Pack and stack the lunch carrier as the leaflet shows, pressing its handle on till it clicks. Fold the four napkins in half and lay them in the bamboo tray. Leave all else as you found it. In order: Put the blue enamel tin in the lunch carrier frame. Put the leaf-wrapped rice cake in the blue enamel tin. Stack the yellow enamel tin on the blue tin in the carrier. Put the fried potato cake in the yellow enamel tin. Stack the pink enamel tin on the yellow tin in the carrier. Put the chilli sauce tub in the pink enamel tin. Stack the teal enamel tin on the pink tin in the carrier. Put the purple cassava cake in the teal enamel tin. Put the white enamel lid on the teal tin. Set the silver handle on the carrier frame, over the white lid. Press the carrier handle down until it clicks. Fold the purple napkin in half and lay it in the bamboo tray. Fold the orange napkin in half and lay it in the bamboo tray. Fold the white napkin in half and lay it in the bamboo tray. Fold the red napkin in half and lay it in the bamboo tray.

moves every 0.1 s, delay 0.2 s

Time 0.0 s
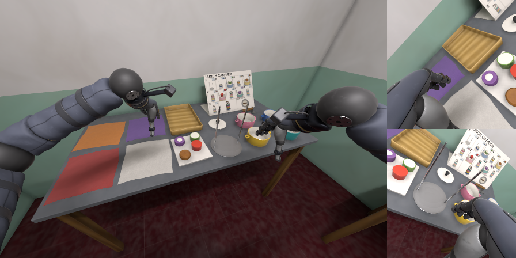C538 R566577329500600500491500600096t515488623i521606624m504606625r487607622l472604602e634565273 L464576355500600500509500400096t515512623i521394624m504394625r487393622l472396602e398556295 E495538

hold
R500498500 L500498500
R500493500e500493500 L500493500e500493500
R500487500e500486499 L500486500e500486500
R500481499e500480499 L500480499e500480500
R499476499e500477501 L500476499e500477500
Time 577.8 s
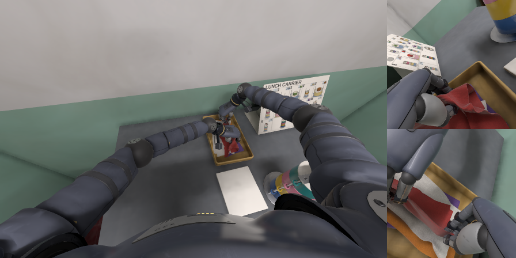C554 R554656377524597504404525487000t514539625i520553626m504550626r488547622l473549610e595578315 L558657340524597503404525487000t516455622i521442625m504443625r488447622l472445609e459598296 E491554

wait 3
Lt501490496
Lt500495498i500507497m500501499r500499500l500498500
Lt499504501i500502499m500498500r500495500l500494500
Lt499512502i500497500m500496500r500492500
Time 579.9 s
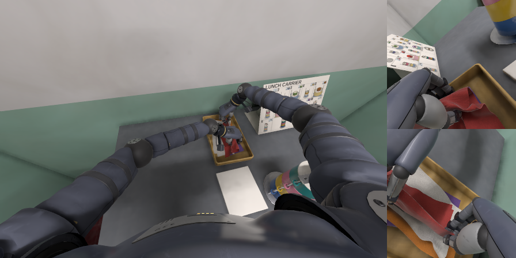C554 R555657377524597504404525486000t514539625i520553626m504551626r488547622l473549610e594578315 L559656338524597503404525486014t515468625i521438625m504438625r487438622l472436610e458598296 E491554

L501498495
L500499496
L500499495
L500499495
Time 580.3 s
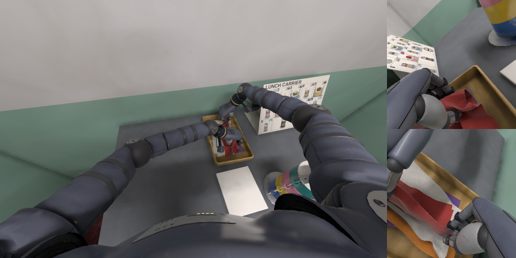C554 R555657377524597504404525486000t514539625i520553626m504551626r488547622l473549610e594578315 L559656336524597503404525486014t515468625i521438625m504438625r487438622l472436610e457598296 E491554

L500499496
L500499496
L500499495
L500500495
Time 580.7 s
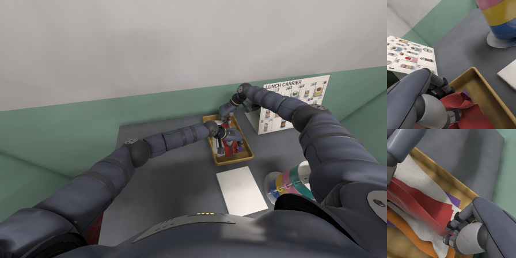C554 R555657377524597504404525486000t514539625i520553626m504551626r488547622l473549610e594578315 L559656334524597503404525486015t515468625i521438625m504438625r487438622l472436610e455598296 E491554

L500499496
L500499497
hold
hold
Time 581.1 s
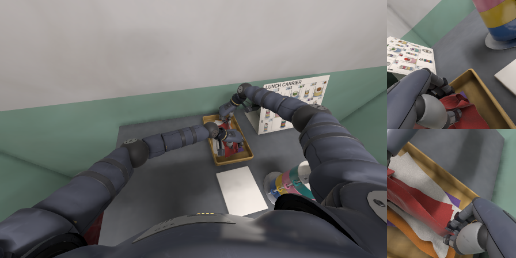C554 R555657377524597504404525486000t514539625i520553626m504551626r488547622l473549610e594578315 L559656332524597503404525486015t515468625i521438625m504438625r487438622l472436610e454598296 E491554

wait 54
L500501500t500494500i500505500m500505500r500506500l501506500
L500502501
L501502501t500494500i500505500m500506500r500506499l500506500
Lt500495500i500506500m500506500r500506499l500506500
Lt500495500i500505500m500506500r500506500l500506500
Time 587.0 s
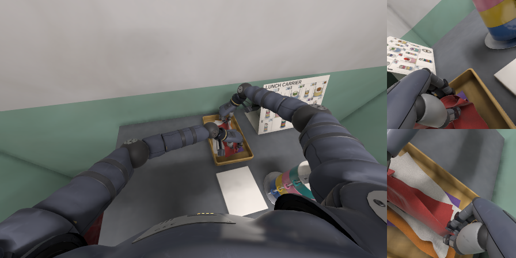C554 R555657377524597504404525486000t514539625i520553626m504551626r488547622l473549610e594578315 L559656332524597503404524486005t515463625i521442625m504443626r487443622l473441610e454598296 E491554

Lt500494500i500506500m500506500l500506500
Lt500493499i500507499m501507499r500505500l500505499
Lt500494499i500508498r500504500
Lt501488496i499508497
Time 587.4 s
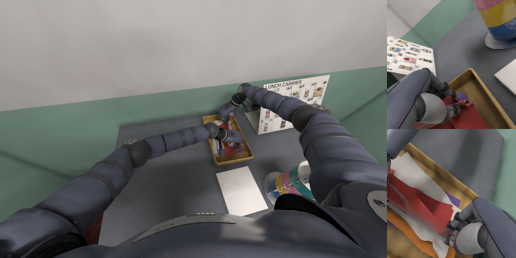C554 R555657377524597504404525486000t514539625i520553626m504551626r488547622l473549610e594578315 L559656332524597503404525486000t515461626i522445627m503448627r487449622l472448610e455598295 E491554

Lt502481494i498510497m500506497
Lt502475491i498512495m500507496
Lt502476491
hold
hold
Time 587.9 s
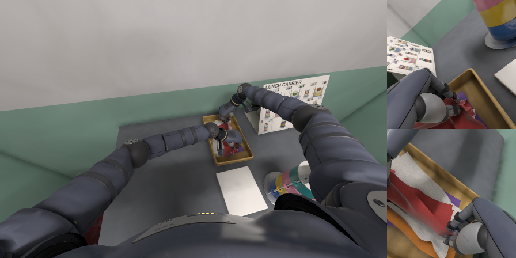C554 R555657377524597504404525486000t514539625i520553626m504551626r488547622l473549610e594578315 L559656332524597503404525486000t514461626i522447626m503449627r487453622l472451609e455598295 E491554

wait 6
R499497500 L498497500
R497493500500500501500 L497495500
R496491500e502493502 L497493500500500501500
R496491500500500501500 L496492499500500502500
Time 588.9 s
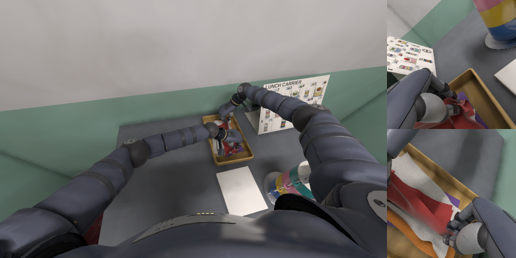C554 R554656377524597504404524486000t514539625i520553626m504551626r488547622l473549610e594578315 L559656332524597503404524486000t514460626i522447626m503449627r487453622l472451609e454598296 E491554

R496490501500500502500 L496491499
R495490501499500502500 L495491500500500502500
R494490500499500502500 L495491500
R493489500 L495491499499500502500
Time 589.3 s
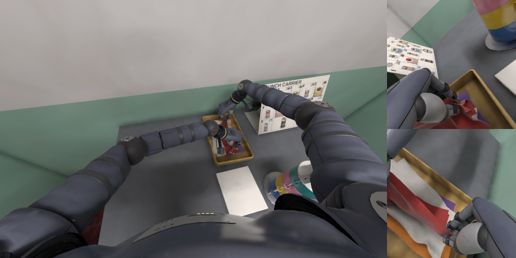C554 R553652378522598504403522486000t514539625i520553626m504550626r488547622l473549610e595575315 L557652332522597503404523486000t514460626i522447626m503449627r487453622l472451609e452596297 E491554

R493489500500500502500 L494491499499500502500
R493489500500500502500 L494491499500500502500
R493490500500499502500 L493491499500500502500e493491506
R492490500499499502500 L493491499499500503500
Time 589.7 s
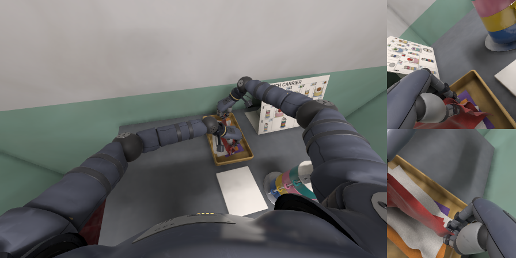C554 R549647378519598503403519486000t514539625i520553626m504550626r488547622l473549610e596574315 L555648332519598502403520486000t514460626i522447626m503449627r487453622l472451609e450594299 E491554

R491490499499500503500 L493491499
R492490499500500503500 L493491498500499502500
R492490499500500502500 L492491498500499503500
R492490499500500502500 L493491498
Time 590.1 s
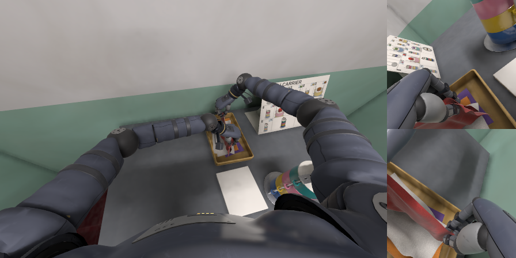C554 R546643377516599502402516485000t514539625i520553626m504550626r488547622l473549610e596573316 L552644332516599502402516485000t514460626i522447626m503449627r487453622l472451609e447590301 E491554

R493491499500499502500 L494493499499500502500
R495493500 L496495500
R497496500499500501500 L498497500500500501500
hold
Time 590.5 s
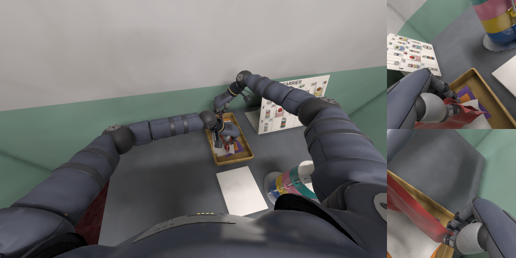C554 R543639377513599503402513484000t514539625i520553626m504550626r488547622l473549610e596572316 L549641331513599501402513485000t514460626i522447626m503449627r487453622l472451609e444588302 E491554

R500500500500500500500
hold
hold
hold
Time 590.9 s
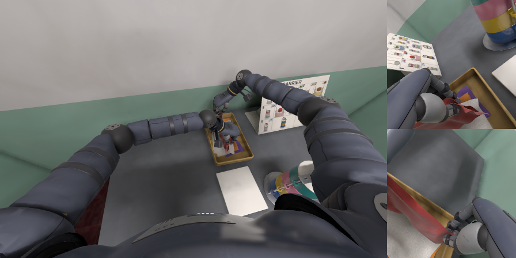C554 R542638377512599502402512484000t514539625i520553626m504550626r488547622l473549610e596572316 L548640331512599502402512485000t514460626i522447626m503449627r487453622l472451609e444587303 E491554

hold
hold
hold
hold
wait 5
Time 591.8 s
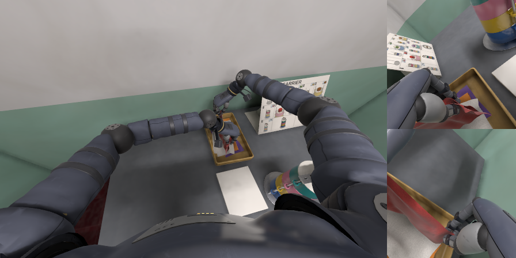C554 R542638377512599502402513484000t514539625i520553626m504550626r488547622l473549610e596572316 L548640331512599502402512485000t514460626i522447626m503449627r487453622l472451609e444587303 E491554

hold
hold
hold
hold
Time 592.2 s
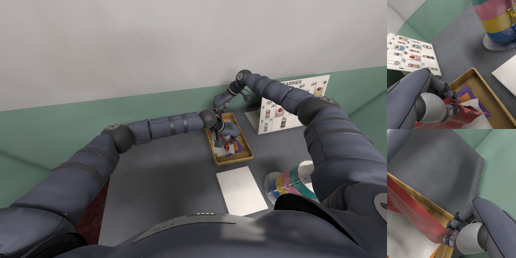C554 R542638377512599502402513484000t514539625i520553626m504550626r488547622l473549610e596572316 L548640331512599502402512485000t514460626i522447626m503449627r487453622l472451609e444587303 E491554

hold
hold
hold
hold
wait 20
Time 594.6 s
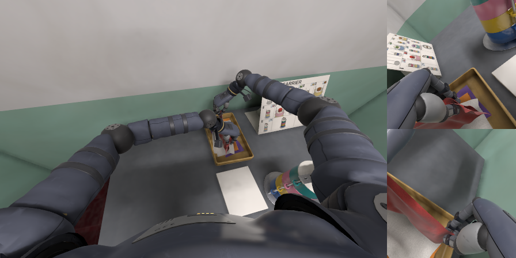C554 R542638377512599502402513484000t514539625i520553626m504550626r488547622l473549610e596572316 L548640331512599502402512485000t514460626i522447626m503449627r487453622l472451609e444587303 E491554

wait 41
R496499500 L497499499
R492497499 L494498499
R485494499500499501500 L488497499500499501500
R480492498e493495505 L483496498
R477492497500499501500 L480496498
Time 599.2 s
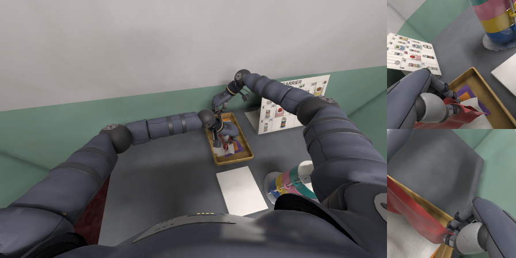C554 R540638377512599502402512484000t514539625i520553626m504550626r488547622l473549610e595571316 L546640331512599502402512484000t514460626i522447626m503449627r487453622l472451609e442587303 E491554

R477492497500500501500 L479495498499500501500
R477494498500500502500 L480497498
R477496497 L481498498500499501500
R478499496500499501500 L480501497500499502500
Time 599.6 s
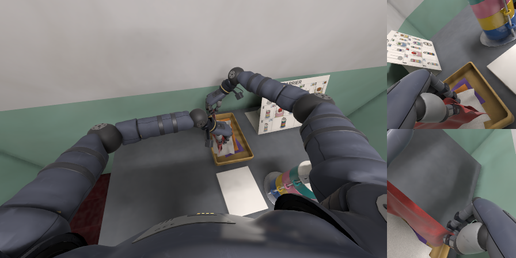C554 R530634376510599502402511483000t514539625i520553626m504550626r488547622l473549610e592570318 L538638330511599501402511484000t514460626i522447626m503449627r487453622l472451609e435586302 E491554

R478500497500499501500 L480502497e483496498
R478502497499499502500 L481502497499499501500
R480504497 L482503497499499501500
R486507497500500502500 L486506498500500502500
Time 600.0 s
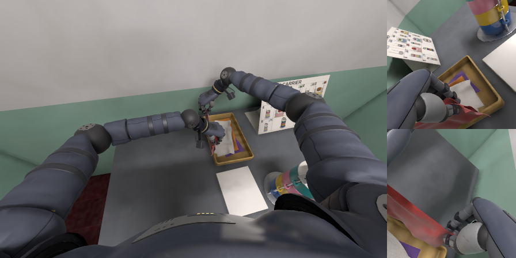C554 R519634375508600502402508482000t514539625i520553626m504550626r488547622l473549610e586571321 L528639329509600501402509482000t514460626i522447626m503449627r487453622l472451609e425585301 E491554

R492510498 L490508498500500502500
R499512500500500502500e497504500 L496510499
R504512501 L501511500499500502500
R508509502 L505509501
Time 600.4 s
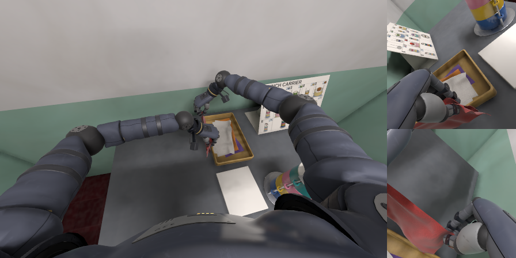C554 R515637374506600502402506482000t514539625i520553626m504550626r488547622l473549610e584573321 L524641328507600501402507482000t514460626i522447626m503449627r487453622l472451609e422585300 E491554

R511507502 L508507501
R513505502 L510505501
R513504502500501500500 L511504501500501500500
R513504502 L511503502
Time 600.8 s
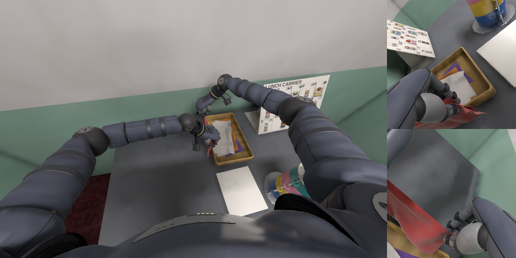C554 R519641374505600501402505482000t514539625i520553626m504550626r488547622l473549610e584575320 L526645329505600500402505482000t514460626i522447626m503449627r487453622l472451609e425587299 E491554

R513504503 L511503502
R512503503 L511503502
R512503502500501500500 L511503502501501500500
R513504502 L511502501
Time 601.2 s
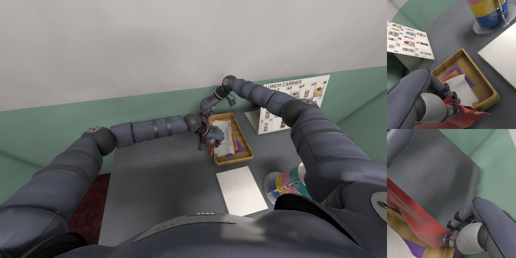C554 R524643376505600501402505483000t514539625i520553626m504550626r488547622l473549610e586576319 L531647330505600500402505483000t514460626i522447626m503449627r487453622l472451609e430588300 E491554

R513504502 L511503501
R512504502 L511503501
R512504503 L511503502
R512504503500501500500 L511503502500501500500
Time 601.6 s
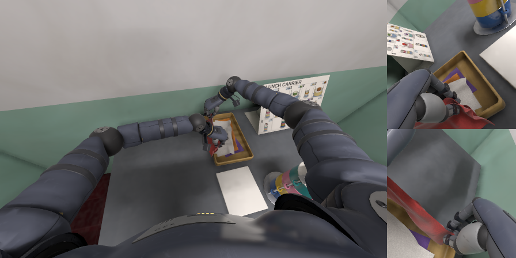C554 R530645377505600501402505483000t514539625i520553626m504550626r488547622l473549610e588577318 L536648331505600500401505484000t514460626i522447626m503449627r487453622l472451609e435589301 E491554

R511504502 L510504502
R511505502 L509504501
R510506502 L509504501
R509506501500501500500 L508504501500501500500
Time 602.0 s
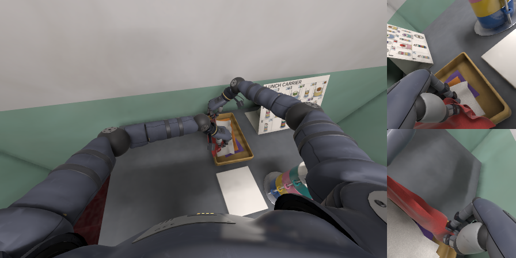C554 R535647378505600501401505484000t514539625i520553626m504550626r488547622l473549610e590578317 L540650331505600500401505485000t514460626i522447626m503449627r487453622l472451609e440589301 E491554

R509505501 L508505501
R510505502e501498500 L509504501
R509505502 L508504501
R508504502500501500500 L507504501
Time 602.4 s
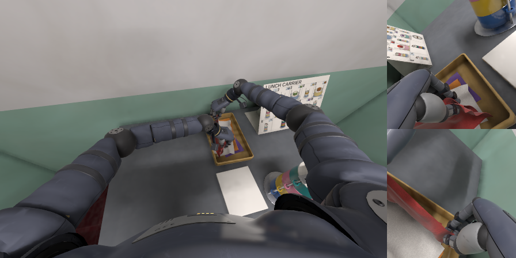C554 R540650378505600501401505485000t514539625i520553626m504550626r488547622l473549610e591578316 L544652332505600500401505486000t514460626i522447626m503449627r487453622l472451609e446591301 E491554

R506504501 L505503501
L503501501501501500500
R501500500 L501500500
hold
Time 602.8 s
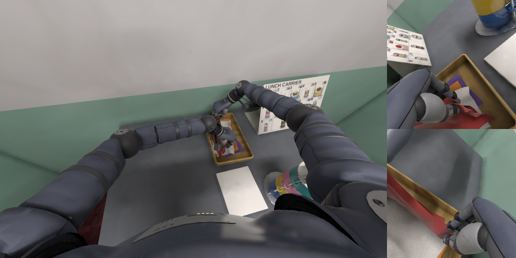C554 R542651379505600501401505486000t514539625i520553626m504550626r488547622l473549610e591579316 L547653333505600500401505486000t514460626i522447626m503449627r487453622l472451609e449591300 E491554

hold
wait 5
R502501500 L501501500
R504503501 L503502500
R505504501 L505503500
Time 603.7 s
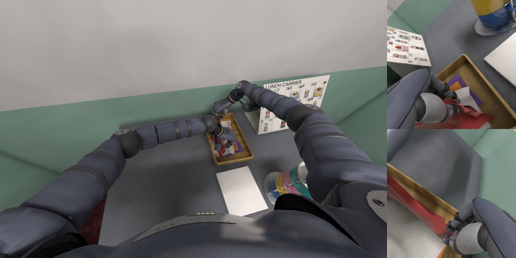C554 R542651379505600501401505486000t514539625i520553626m504550626r488547622l473549610e591579316 L547653333505600501401505486000t514460626i522447626m503449627r487453622l472451609e449591300 E491554

R505504501 L505504501
R506504501 L505504501
R506505501 L505503500
R505505501 L505503500
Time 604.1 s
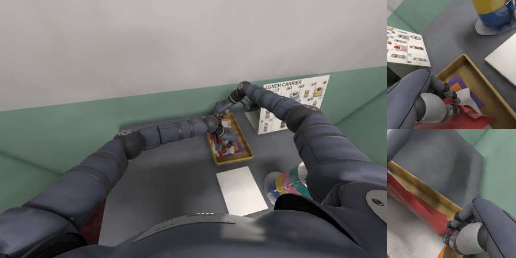C554 R545653379505600501401505486000t514539625i520553626m504550626r488547622l473549610e590580316 L549655333505600501401505487000t514460626i522447626m503449627r487453622l472451609e451592300 E491554

R505505501500501500500 L504504501
R505504501 L504504501500501499500
R505504501 L504504500
R504504501 L504504500500500500500
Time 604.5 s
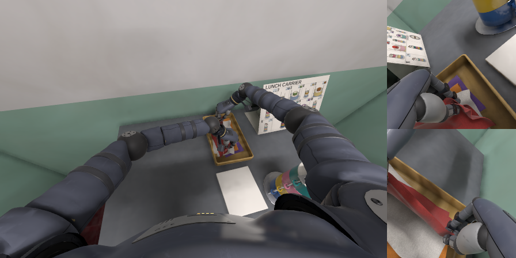C554 R547655380505600501401505487000t514539625i520553626m504550626r488547622l473549610e590581316 L551657333505600500401505487000t514460626i522447626m503449627r487453622l472451609e454592299 E491554

R504505501 L504504500
R504505501 L503504500
R504505500 L503504500e505498501
R504504500 L503503500e505498501
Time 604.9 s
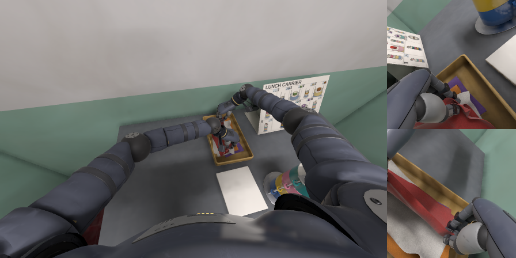C554 R549657380505600501401505487000t514539625i520553626m504550626r488547622l473549610e589582316 L552658334505600500401505487000t514460626i522447626m503449627r487453622l472451609e457593299 E491554

R503503501 L502503501
R502502501 L501502500500501500500
hold
hold
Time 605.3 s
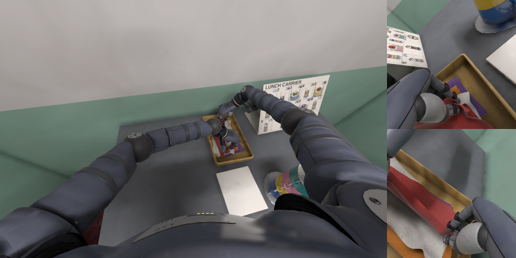C554 R551659380505600501401505487000t514539625i520553626m504550626r488547622l473549610e588582316 L554660334505600500401505487000t514460626i522447626m503449627r487453622l472451609e458593298 E491554

hold
R501499500500501499500t502517494i500491497m500496498r500503500l499502500 L501499500t503481493i498510496m501505497r500498500l500498501
R502499500t501502498i501503500m500507500r500508500l498511501 L502499500500499499500t502497498i499497500m501493499r500492500l498490502
R503499500500500498500t501486499i501516500m500519500r499523500l498524501 L503499500500500498500t501514499i499484500m501485500r498474502l499479501
R503499500t500480500i500521500m500522500r500525500l500521500 L503499500501500498500t501521499i499481500m501481499r499475500l500478500
